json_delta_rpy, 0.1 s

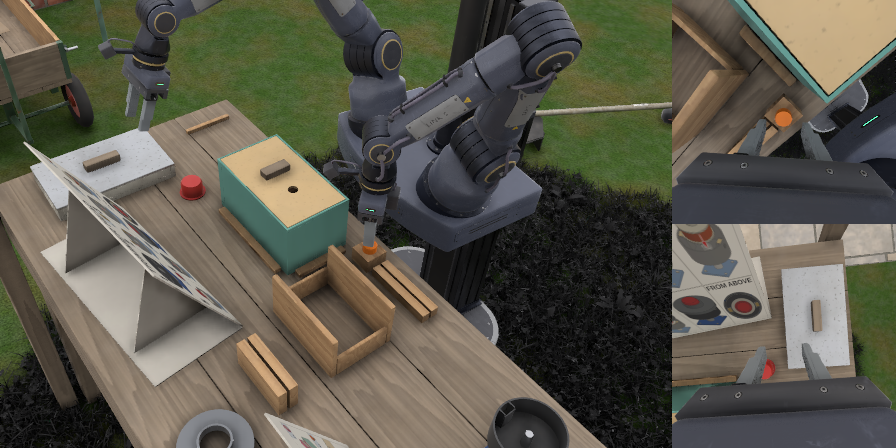R 620 -240 192, 35 3 -94, 10 -100 0, 50. L 312 187 89, 0 0 -100, -69 -72 0, 50. Base. Camera 903 936 1049, -40 -59 -71, -85 52 4

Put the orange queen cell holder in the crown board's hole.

{"right": {"position": {"x": 15.4, "y": -17.2, "z": -1.6}, "rotation": {"roll": 0.1, "pitch": -1.5, "yaw": 0.2}}}
